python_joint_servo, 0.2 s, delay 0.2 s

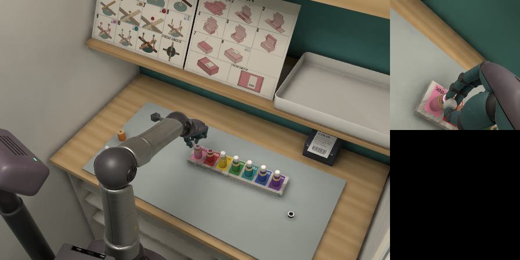R joints 9 10 3 105 -5 28 7, 549 -46 133, 0 0 -100, 99 -17 0, 10, tips 15 33 124, 23 59 125, 6 58 125, -10 43 56, -22 42 51. Torso joints 589. Base. Camera -416 -421 1277, 65 24 -72, 31 -95 -4
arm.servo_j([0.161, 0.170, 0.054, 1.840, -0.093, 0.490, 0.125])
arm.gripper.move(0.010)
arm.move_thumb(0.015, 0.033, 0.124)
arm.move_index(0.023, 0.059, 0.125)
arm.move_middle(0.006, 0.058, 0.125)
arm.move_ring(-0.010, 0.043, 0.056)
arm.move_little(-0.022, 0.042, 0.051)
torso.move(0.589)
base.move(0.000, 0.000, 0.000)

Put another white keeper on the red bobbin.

arm.servo_j([0.336, 0.239, 0.085, 1.779, 0.099, 0.477, -0.178])
arm.gripper.move(0.000)
arm.move_thumb(0.015, 0.043, 0.121)
arm.move_index(0.023, 0.054, 0.123)
arm.move_middle(0.006, 0.053, 0.123)
arm.move_ring(-0.011, 0.043, 0.056)
arm.move_little(-0.021, 0.041, 0.051)
